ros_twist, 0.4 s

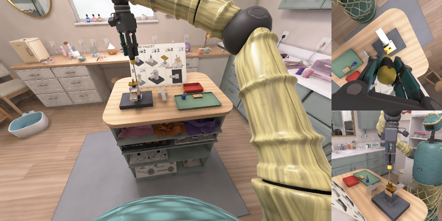R 771 117 302, 0 1 -100, 70 71 0, 31. Base. Camera 132 -34 463, 76 -2 -65, -4 -100 -2

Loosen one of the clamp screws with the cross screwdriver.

twist: {linear: {x: -0.001, y: -0.002, z: 0.000}, angular: {x: 0.00, y: -0.02, z: 1.90}}
gripper: {position: 0.000}
cmd_vel: {linear: {x: 0.000, y: 0.000}, angular: {z: 0.000}}
